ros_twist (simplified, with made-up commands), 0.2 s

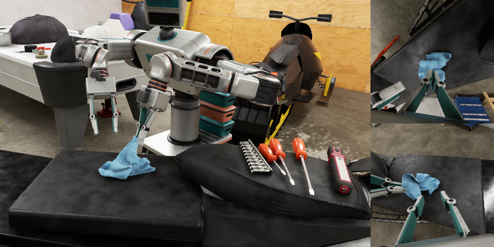R 681 266 893, 26 56 -78, 91 -42 0, 50. L 617 369 869, 43 2 -90, 6 100 6, 1. Camera 1188 1149 1340, -65 -65 -39, -72 70 4

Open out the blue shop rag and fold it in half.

right_twist: {linear: {x: -0.002, y: 0.017, z: -0.053}, angular: {x: -0.02, y: 0.09, z: -0.09}}
right_gripper: {position: 0.042}
left_twist: {linear: {x: 0.015, y: 0.066, z: 0.075}, angular: {x: 0.47, y: 0.17, z: -1.22}}
left_gripper: {position: 0.000}
